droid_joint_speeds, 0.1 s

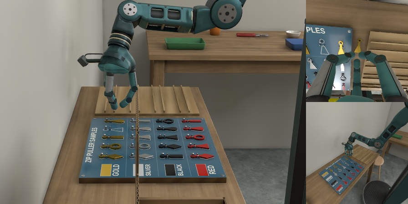R joints -5 17 79 35 -76 117, 506 97 852, 0 0 -100, -42 -91 0, 12, tips 0 -15 153, 12 7 152, -12 7 152. Torso joints 775. Base. Camera 461 1393 1302, -4 -94 -33, -100 4 2

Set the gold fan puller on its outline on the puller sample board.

[0.00, -0.03, 0.01, -0.10, 0.18, 0.26, 0.92, 0.000, 0.000, 0.000, 0.000, 0.000, 0.000, 0.000, 0.000, 0.000, 0.000, 0.000, 0.000, 0.00]
